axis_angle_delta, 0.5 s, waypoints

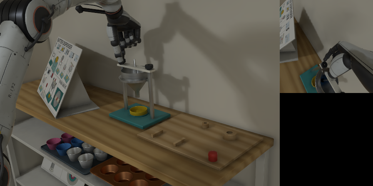R 578 581 233, 0 0 -100, 63 78 0, 16, tips 15 40 177, 29 91 178, 10 63 100, -14 58 89, -31 58 80. Camera 171 -675 539, 33 88 -33, 92 -37 -8

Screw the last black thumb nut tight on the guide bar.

position: 0.0 0.0 0.0; gripper: 0.0; thumb: -0.3 2.3 -0.1; index: 0.5 -2.2 -0.3; middle: 0.0 0.0 0.0; ring: 0.0 0.0 0.0; little: 0.0 0.0 0.0
